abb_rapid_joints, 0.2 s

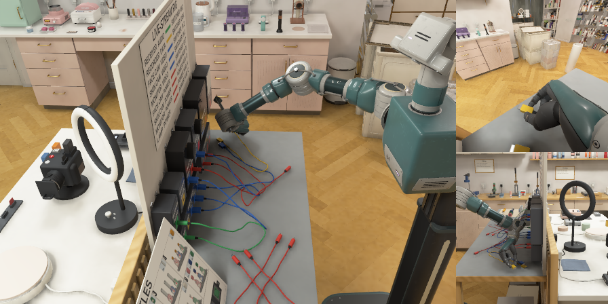R joints 86 50 -124 58 -115 88 1, 542 -583 36, 29 -53 -80, -87 -49 1, 3, tips 16 34 124, 15 60 125, 6 43 66, -10 40 58, -21 40 53. Torso joints 732. Base. Camera 576 896 972, 0 -81 -58, -100 3 -3
MoveAbsJ [86.4,49.7,-123.6,58.1,-115.2,87.5,1.3], vmax, fine, tool0;
g_MoveTo 2.9;
Set_thumb [16.5,33.9,124.3];
Set_index [15.5,60.2,125.3];
Set_middle [6.4,43.4,65.8];
Set_ring [-9.5,40.3,58.1];
Set_little [-21.2,40.0,53.1];
Set_torso [732.3];
Set_base [0.0,0.0,0.0];

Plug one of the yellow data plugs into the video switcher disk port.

MoveAbsJ [87.0,50.0,-123.6,58.5,-115.2,88.1,1.0], vmax, fine, tool0;
g_MoveTo 0.0;
Set_thumb [18.6,44.0,121.2];
Set_index [17.6,49.0,122.2];
Set_middle [6.4,43.4,63.7];
Set_ring [-9.6,41.1,56.5];
Set_little [-21.1,40.7,52.4];
Set_base [-0.1,0.1,0.0];
